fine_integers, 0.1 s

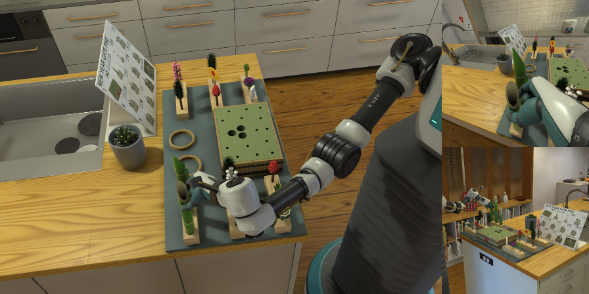R 684 -263 194, 58 -27 -76, -42 -91 0, 13, tips 15 27 125, 16 67 126, 6 43 74, -10 40 66, -21 39 60. Base. Camera 869 322 1054, -31 -60 -74, -85 52 -6
68383,-26275,19449,27534,-6093,10052,1302,1526,2703,12471,1553,6681,12562,597,4330,7444,-1010,3997,6648,-2094,3904,5985,0,0,0

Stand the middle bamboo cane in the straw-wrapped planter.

68353,-26289,19470,27539,-6094,10046,0,1626,4303,11971,1753,5081,12063,596,4330,7144,-1010,3997,6348,-2094,3904,5685,3,4,1
